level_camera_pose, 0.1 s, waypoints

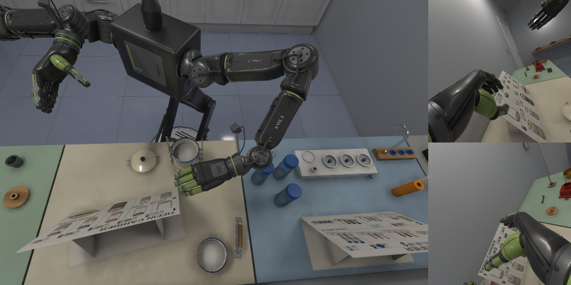R -345 431 361, 54 23 -81, -84 18 -51, 96, tips 15 -12 123, 21 106 124, 4 106 125, -13 107 122, -28 104 102. L -42 613 214, -64 77 -3, 70 60 39, 40, tips 15 -19 124, 21 -74 125, 4 -74 125, -13 -75 122, -28 -77 109. Base. Camera 1764, 6 87 48, 100 -7 0
R414608340554523419416518449096t500500500i500500500m500500500r500500500l500500500 L489653304436577497570560539040t500500500i500500500m500500500r500500500l500500500 B500500500

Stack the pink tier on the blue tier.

L495658300436577497569560540040
